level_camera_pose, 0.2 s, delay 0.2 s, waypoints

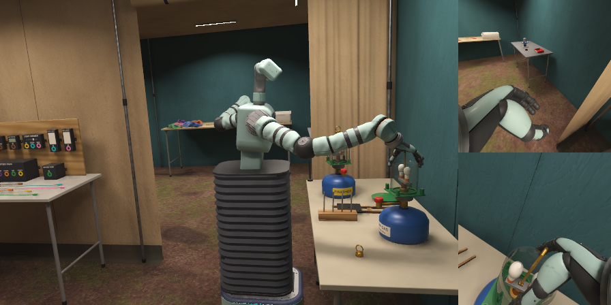R 659 342 1338, 8 94 33, 98 -1 -19, 81, tips 13 -15 101, 18 93 103, 4 91 105. L 237 251 2480, 60 74 -31, -26 -19 -95, 30, tips 13 -18 104, 18 -61 105, 3 -60 105. Base. Camera 638, -1 18 98, 100 7 0
R665586584508594533598499481081t500500500i500500500m500500500 L559563870560574469474481405030t500500500i500500500m500500500 B500500500

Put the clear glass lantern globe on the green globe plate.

R665585585507594533598499481081t500498499i500503499m500503499 L559563870560574468474480405030m500499500
